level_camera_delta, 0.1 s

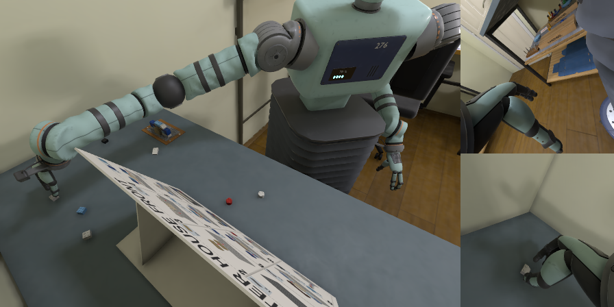R -492 455 368, -15 96 -23, -84 0 54, 15, tips 13 20 105, 13 58 105, 5 36 62. L 601 715 594, 0 100 1, -12 -1 99, 81, tips 13 10 103, 18 -89 104, 3 -90 105. Base. Camera 1286, -3 68 73, 100 4 0

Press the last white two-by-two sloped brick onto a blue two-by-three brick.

R498510495500498500500t500500500i500500500m500500499 L500500500 B500500500
